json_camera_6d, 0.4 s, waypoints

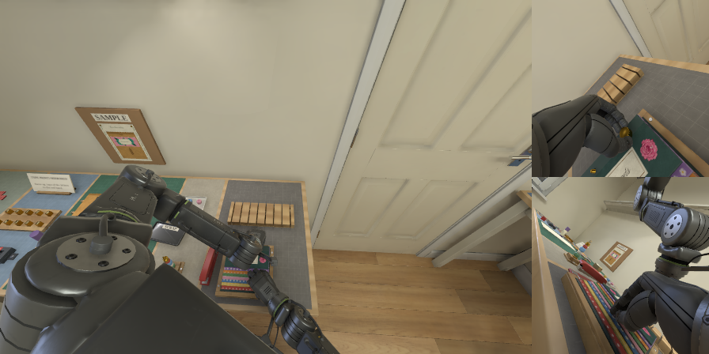R -53 333 653, -43 18 88, -51 -86 -7, 0, tips 8 36 101, 17 35 103, 3 43 106, -11 40 102, -23 40 92. L -21 249 717, 1 70 71, -21 70 -68, 13, tips 13 -26 104, 19 -52 104, 5 -52 104, -8 -34 54, -18 -32 49. Base. Head 33 46. Camera 740, 0 -69 -72
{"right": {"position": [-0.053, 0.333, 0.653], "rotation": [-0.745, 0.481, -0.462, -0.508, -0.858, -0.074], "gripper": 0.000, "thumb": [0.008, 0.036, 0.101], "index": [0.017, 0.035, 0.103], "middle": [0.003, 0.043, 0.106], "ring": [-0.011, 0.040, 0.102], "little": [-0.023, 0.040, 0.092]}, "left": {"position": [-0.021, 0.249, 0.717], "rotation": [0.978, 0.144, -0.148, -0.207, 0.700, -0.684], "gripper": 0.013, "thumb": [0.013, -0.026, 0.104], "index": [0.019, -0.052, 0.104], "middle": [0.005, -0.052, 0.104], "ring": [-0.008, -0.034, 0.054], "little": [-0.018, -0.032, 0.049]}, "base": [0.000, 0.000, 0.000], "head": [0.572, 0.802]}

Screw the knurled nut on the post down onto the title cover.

{"right": {"position": [-0.053, 0.334, 0.655], "rotation": [-0.745, 0.479, -0.463, -0.508, -0.858, -0.070], "gripper": 0.000, "thumb": [0.009, 0.034, 0.102], "index": [0.017, 0.036, 0.103], "middle": [0.003, 0.039, 0.105], "ring": [-0.011, 0.040, 0.102], "little": [-0.023, 0.039, 0.092]}, "left": {"position": [-0.021, 0.249, 0.719], "rotation": [0.558, 0.596, -0.578, -0.830, 0.404, -0.385], "gripper": 0.000, "thumb": [0.017, -0.060, 0.088], "index": [0.018, -0.037, 0.099], "middle": [0.004, -0.037, 0.097], "ring": [-0.008, -0.034, 0.050], "little": [-0.017, -0.033, 0.046]}, "base": [0.000, 0.000, 0.000], "head": [0.572, 0.802]}
